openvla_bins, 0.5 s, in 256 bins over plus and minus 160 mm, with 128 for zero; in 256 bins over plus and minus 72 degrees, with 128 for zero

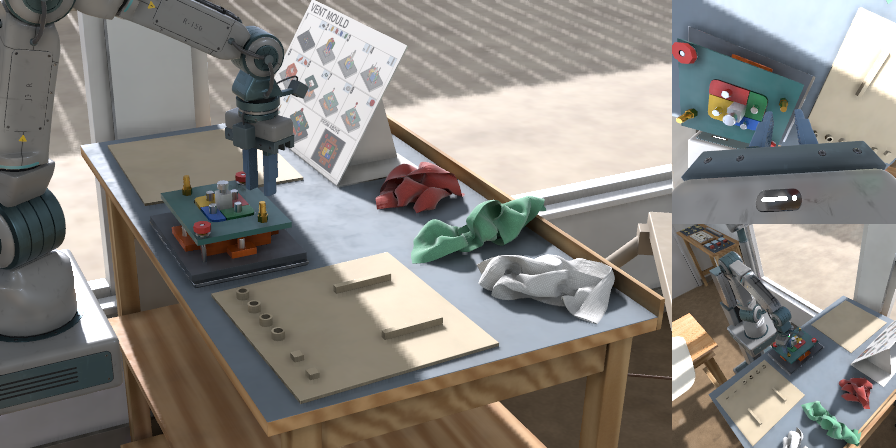R -123 -65 1744, 0 90 43, 76 27 -59, 30. Base. Camera 1674, 0 -90 -43

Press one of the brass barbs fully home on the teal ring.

128 152 142 127 128 128 70 128 128 128
